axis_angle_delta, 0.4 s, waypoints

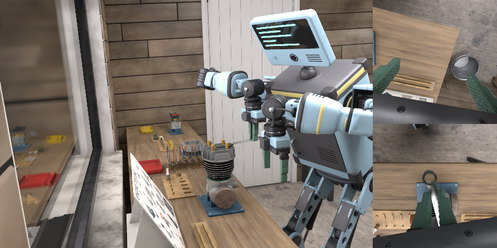R 330 -92 279, 0 -1 -100, 12 99 -1, 12. L 507 207 264, 0 -1 -100, 34 94 -1, 110. Base. Camera 1253 959 672, -49 -84 -23, -86 51 -6

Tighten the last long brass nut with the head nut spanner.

right position: 0.5 0.8 0.0; rotation: 0.07 -0.29 -0.96 2.0; gripper: 0.0
left position: 0.0 0.0 0.0
base: 0.0 0.0 0.0
